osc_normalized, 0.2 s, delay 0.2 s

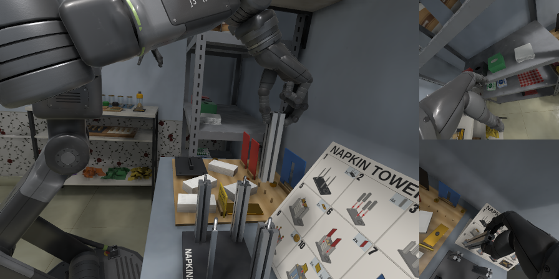R 368 -535 320, 0 1 -100, 94 -33 -1, 21, tips 15 27 125, 23 64 125, 6 63 126, -10 43 56, -22 42 51. L 339 425 400, 0 0 -100, -100 0 0, 96, tips 15 12 123, 21 -106 124, 4 -106 125, -13 -107 122, -28 -104 102. Base. Camera 39 -859 399, 46 83 -30, 88 -46 9

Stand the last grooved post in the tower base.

[-0.274, -0.129, 0.038, 0.000, 0.000, 0.000, 0.87, 0.000, 0.000, 0.000, 0.000, 0.000, 0.000, 0.000, 0.000, 0.000, 0.000, 0.000, 0.000, 0.000, 0.000, 0.000, -0.002, 0.000, 0.001, 0.000, 0.000, 0.000, -1.00, 0.000, 0.000, 0.000, 0.000, 0.000, 0.000, 0.000, 0.000, 0.000, 0.000, 0.000, 0.000, 0.000, 0.000, 0.000, 0.000, 0.000, 0.000]
